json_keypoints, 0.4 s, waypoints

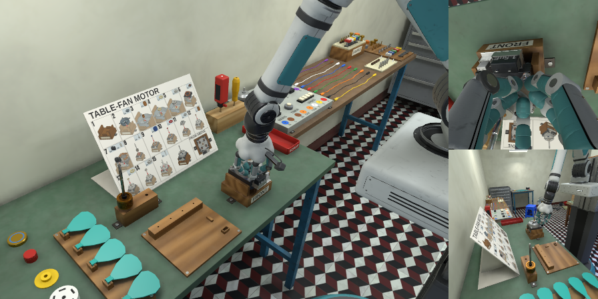R 480 144 126, 17 -17 -97, 89 46 7, 15, tips 0 -15 146, 15 -4 147, 9 12 147, -10 13 147, -15 -4 147. Base. Camera 4 819 761, 54 -62 -57, -74 -68 4
{"arm": {"points": [459.0, 165.0, 242.2, 464.1, 136.2, 124.5, 495.0, 152.1, 127.1], "thumb": [0.0, -15.2, 146.0], "index": [14.8, -4.3, 147.0], "middle": [9.1, 11.9, 147.0], "ring": [-9.6, 13.0, 146.6], "little": [-14.6, -4.4, 146.6]}, "base": [0.0, 0.0, 0.000]}

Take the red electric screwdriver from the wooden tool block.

{"arm": {"points": [459.8, 165.3, 249.8, 463.3, 135.7, 132.0, 497.4, 153.2, 134.8], "thumb": [0.0, -18.8, 146.8], "index": [17.5, -5.8, 147.0], "middle": [11.1, 15.2, 147.0], "ring": [-11.0, 14.9, 146.3], "little": [-17.6, -5.8, 146.6]}}
